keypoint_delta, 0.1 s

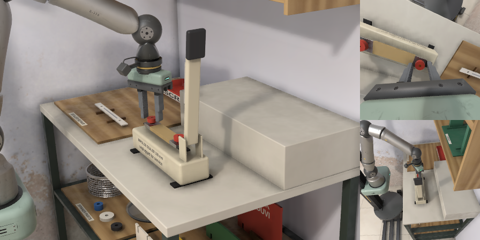R -96 539 1462, 0 100 0, -81 0 59, 38. Base. Camera 645, -1 36 93, 100 4 0

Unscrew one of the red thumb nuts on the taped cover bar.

R500507500500500500500500500
